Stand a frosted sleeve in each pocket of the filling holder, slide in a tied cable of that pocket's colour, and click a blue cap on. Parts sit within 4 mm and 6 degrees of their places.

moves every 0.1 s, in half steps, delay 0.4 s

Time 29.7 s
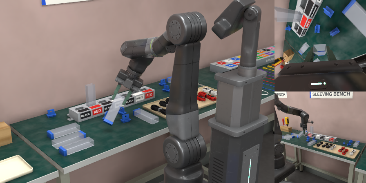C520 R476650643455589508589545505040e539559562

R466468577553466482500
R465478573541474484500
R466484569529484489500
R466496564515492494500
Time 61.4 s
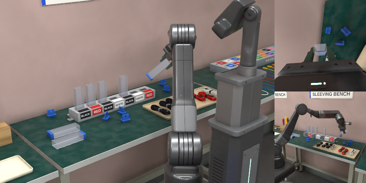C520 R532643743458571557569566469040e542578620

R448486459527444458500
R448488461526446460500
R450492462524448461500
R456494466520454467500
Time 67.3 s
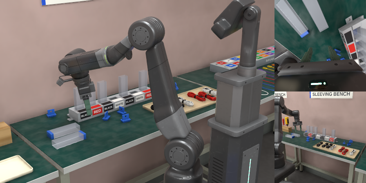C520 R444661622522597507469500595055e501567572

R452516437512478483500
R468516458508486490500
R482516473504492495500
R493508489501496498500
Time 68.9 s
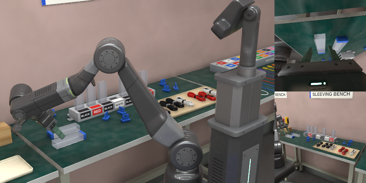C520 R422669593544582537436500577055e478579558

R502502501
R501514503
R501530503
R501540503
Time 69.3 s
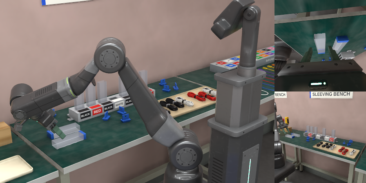C520 R423669593544582537436500577055e478579558

R502540501
R502532501
R502520501
hold
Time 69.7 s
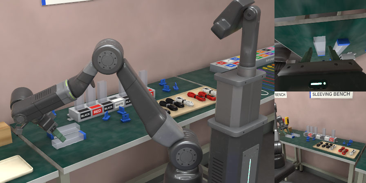C520 R423674593544582537436500577055e476580558

hold
R503498499500500500482
hold
hold
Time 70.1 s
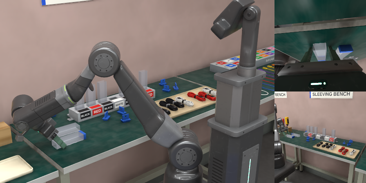C520 R423680594544582537436500577055e473583558

hold
hold
hold
R502476501
R503454503499502504500
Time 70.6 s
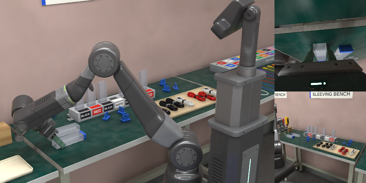C520 R423680593544582537436500577040e473583558

R509446518496506513500
R519448538491514527500
R541448560487524540500
R559448577485532552500
R571450585485538556500
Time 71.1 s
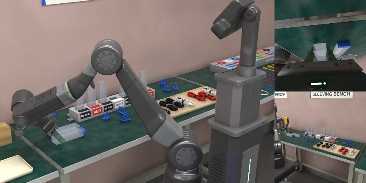C520 R423674594543583536437499578040e476581558

R573450590487542557500
R574450593493546559500
R573450596497548560500
R574452601500550557500
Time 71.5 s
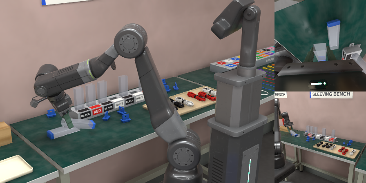C520 R434662611515597518459489591040e502566567

R572452606505552554500
R568452612507554553500
R567454615510554552500
R562460622513554549500
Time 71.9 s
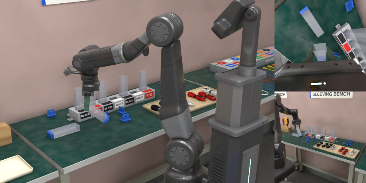C520 R449652632477596515499484599040e527560567

R557462627514552545500
R546470634514548541500
R533478634514544539500
R515492619511536531500
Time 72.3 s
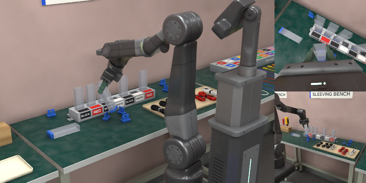C520 R463642657452580536544487589040e537559563

R497506596508526522500
R487516565504514512500
R485518537
R491512514500502500500
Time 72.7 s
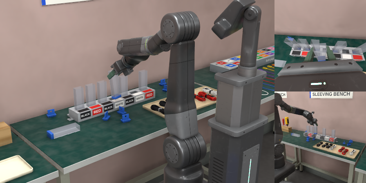C520 R471637684447561558572497569040e533560572

hold
hold
hold
hold
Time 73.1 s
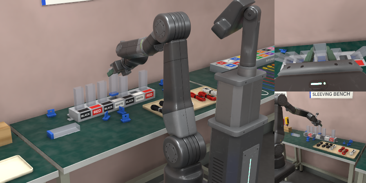C520 R469640694448557563577500564040e528562580

hold
hold
R499500497
hold
R498498499
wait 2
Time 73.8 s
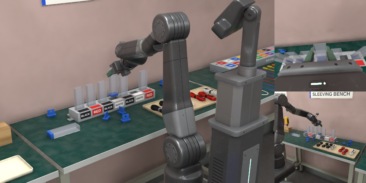C520 R469640694448557563577500564040e528562580

R500512500
R500524500
R500530500501500503500
R500532500
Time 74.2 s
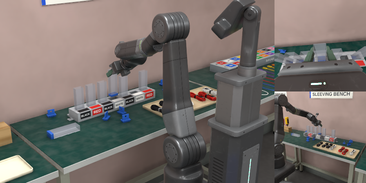C520 R468640694448558563577500564040e528562580

R500532500500500500500
R501530498
R501524498
R501518498
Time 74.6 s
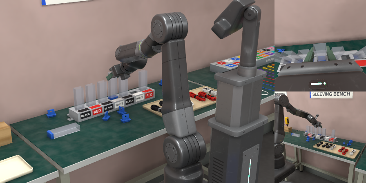C520 R468646694447557563577500564040e527563583

R501508498
hold
hold
R501498498500500500509
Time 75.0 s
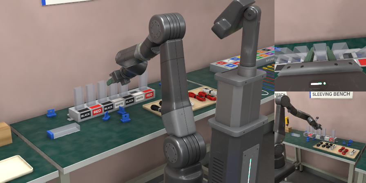C520 R468652694447557563577500564040e525563586

hold
hold
hold
hold
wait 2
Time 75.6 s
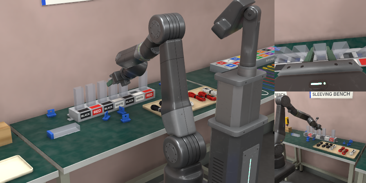C520 R468652694447557563577500564049e525563586

hold
hold
R511484487
R519468475499500502506
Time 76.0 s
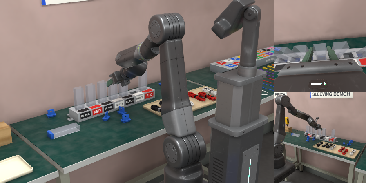C520 R468652694447557563577500564049e525563586

R525464462494504506500
R524470453485510512500
R512484439470516521500
R495500427454520531500
R479514419442522533500
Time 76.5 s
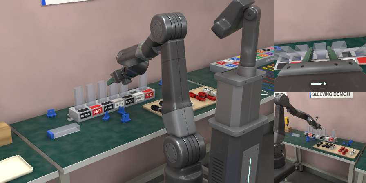C520 R471648691447557563577502564049e529562580

R465520416437522531500
R453524419434524526500
R447528421433524524500
R441530423430526519500
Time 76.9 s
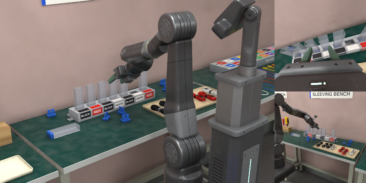C520 R472646677444563554582531549055e534560571

R440528427428526512500
R440528429429526505500
R437528430430528502500
R434528433432530496500
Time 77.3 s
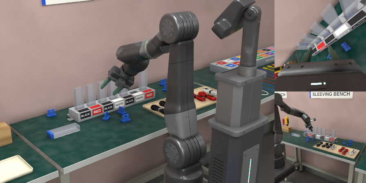C520 R462652660439573531578562510055e533560570

R435530436431530492500
R436530438433530486500
R438528441437528481500
R446526448448524480500
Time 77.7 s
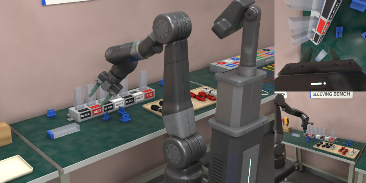C520 R449658644440580503573556462055e525561576

R455524459458520482500
R469520473473512487500
R482518483484506490500
R492510491
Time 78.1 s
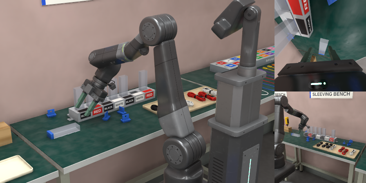C520 R435664631449583476566520428055e513566584

hold
hold
hold
hold
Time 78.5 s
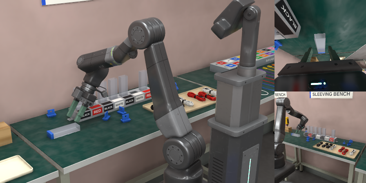C520 R429669626455582465560500420055e507568587

hold
hold
R503498499
R504498499
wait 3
